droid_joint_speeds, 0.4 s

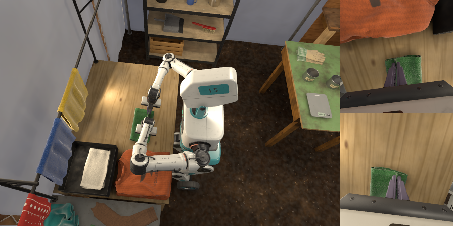R joints 64 50 -77 130 -115 93 168, 366 -177 836, 14 0 -99, -99 3 -14, 5. L joints 101 14 -115 113 83 -67 9, 376 26 834, 14 0 -99, 99 -2 14, 5. Torso joints 338. Base. Camera 247 573 2304, -2 -46 -89, -100 -6 6

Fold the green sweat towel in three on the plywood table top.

[-0.03, 0.00, -0.02, 0.00, -0.04, -0.02, 0.00, 0.96, -0.02, -0.01, -0.01, 0.01, -0.03, 0.01, 0.03, 0.85, 0.000, 0.000, 0.000, 0.000]
